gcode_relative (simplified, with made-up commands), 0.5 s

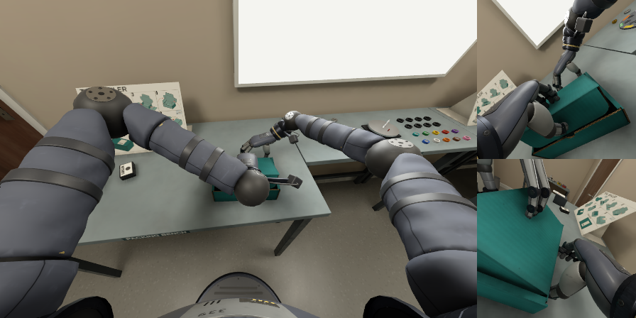R 583 -68 897, -20 19 -96, 3 98 18, 72, tips 14 3 124, 21 91 126, 4 90 125, -13 92 121, -28 93 108. L 454 -35 972, 27 1 -96, -96 -4 -27, 50, tips 15 -13 125, 21 -77 126, 4 -79 125, -13 -74 122, -27 -76 109. Base. Head 0 48. Camera 128 0 1409, 67 0 -74, 0 -100 0

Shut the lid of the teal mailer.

T1 G91 G1 X0.0 Y0.0 Z0.0 A0.0 B0.0 C0.0 S73.1
T1 M100 (index) 0.8 -0.1 -1.0
T2 G91 G1 X-11.7 Y-0.5 Z-16.5 A-0.2 B-5.7 C0.1 S51.9
T2 M100 (thumb) -1.0 9.7 0.4
T2 M100 (index) 0.0 -1.7 -0.2
T2 M100 (middle) 0.0 -3.0 0.2
T2 M100 (ring) 0.0 -1.8 0.2
T2 M100 (little) 0.0 -1.2 0.0
